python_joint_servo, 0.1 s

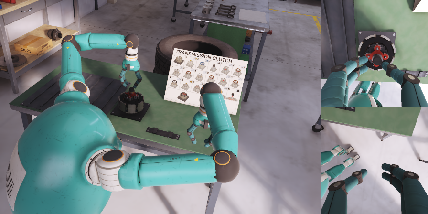R joints 115 65 -65 105 107 -101 100, 468 -153 171, 1 1 -100, 85 -53 0, 32, tips 0 -25 145, 12 24 146, -12 24 147. L joints 85 106 -45 117 -69 98 -6, 393 378 156, 0 1 -100, 71 -70 0, 31, tips 0 25 146, 12 -23 147, -12 -23 146. Torso joints 414. Base. Camera -150 -833 945, 43 70 -57, 88 -47 8
right.servo_j([2.016, 1.141, -1.134, 1.835, 1.861, -1.761, 1.754])
right.gripper.move(0.032)
right.move_thumb(0.000, -0.025, 0.145)
right.move_index(0.012, 0.024, 0.146)
right.move_middle(-0.012, 0.024, 0.147)
left.servo_j([1.491, 1.843, -0.780, 2.040, -1.206, 1.707, -0.103])
left.gripper.move(0.031)
left.move_thumb(0.000, 0.025, 0.146)
left.move_index(0.012, -0.023, 0.147)
left.move_middle(-0.012, -0.023, 0.146)
torso.move(0.414)
base.move(0.000, 0.000, 0.000)

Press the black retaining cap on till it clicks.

right.servo_j([2.015, 1.141, -1.134, 1.836, 1.862, -1.760, 1.755])
right.move_thumb(0.000, -0.026, 0.145)
right.move_middle(-0.012, 0.023, 0.147)
left.servo_j([1.486, 1.812, -0.782, 2.039, -1.228, 1.704, -0.082])
left.gripper.move(0.030)
left.move_thumb(0.000, 0.024, 0.145)
